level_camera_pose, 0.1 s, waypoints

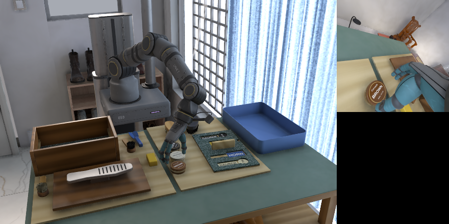R 4 593 952, 0 100 0, -74 0 -67, 68, tips 13 -1 104, 18 80 106, 3 79 105. Base. Camera 659, -1 41 91, 100 3 0
R501648488500600500426500433068t500500500i500500500m500500500 B500500500

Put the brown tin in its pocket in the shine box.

R503650488500600500424500435067 B501501500
